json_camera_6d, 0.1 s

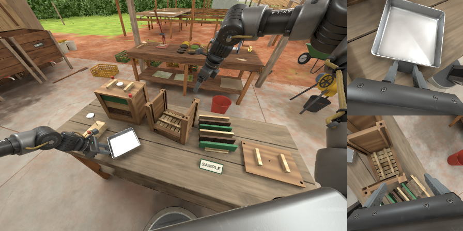R 143 -168 616, -19 46 87, 58 -66 48, 100. L -398 204 694, 42 42 81, 54 60 -59, 36. Base. Head -11 45. Camera 1478, 0 -70 -71
{"right": {"position": [0.143, -0.168, 0.616], "rotation": [-0.795, -0.589, 0.144, 0.577, -0.661, 0.480], "gripper": 0.100}, "left": {"position": [-0.398, 0.204, 0.694], "rotation": [0.732, -0.681, -0.026, 0.538, 0.601, -0.591], "gripper": 0.036}, "base": [0.000, 0.000, 0.000], "head": [-0.184, 0.788]}

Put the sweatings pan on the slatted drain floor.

{"right": {"position": [0.144, -0.168, 0.616], "rotation": [-0.795, -0.589, 0.144, 0.577, -0.661, 0.480], "gripper": 0.100}, "left": {"position": [-0.398, 0.202, 0.691], "rotation": [0.731, -0.681, -0.026, 0.538, 0.601, -0.591], "gripper": 0.000}, "base": [0.000, 0.000, 0.000], "head": [-0.185, 0.788]}
